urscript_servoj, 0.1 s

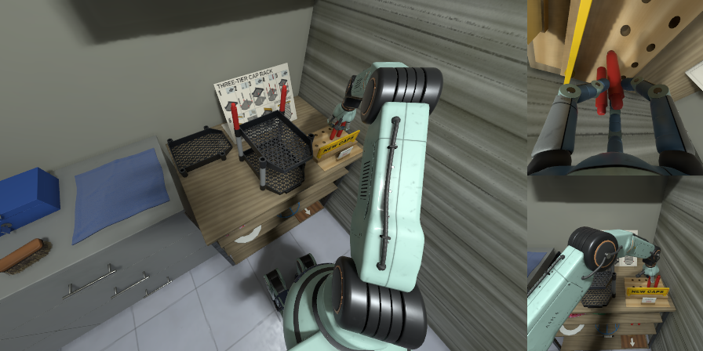R joints 37 44 70 7 38 -47, 548 -426 119, 28 -22 -94, 96 15 25, 19, tips 0 -18 146, 16 9 147, -15 8 146. Torso joints 235. Base. Camera 41 182 691, 53 -22 -82, -39 -92 0
servoj([0.6421, 0.7667, 1.2132, 0.1298, 0.6713, -0.8247])
rq_move(221)
set_thumb([0.000, -0.018, 0.146])
set_index([0.016, 0.009, 0.147])
set_middle([-0.015, 0.008, 0.146])
set_torso([0.235])
set_base([0.000, 0.000, 0.0000])

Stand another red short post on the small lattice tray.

servoj([0.6428, 0.7187, 1.2138, 0.1256, 0.7174, -0.8221])
rq_move(247)
set_thumb([0.000, -0.011, 0.144])
set_index([0.007, 0.004, 0.142])
set_middle([-0.007, 0.004, 0.142])
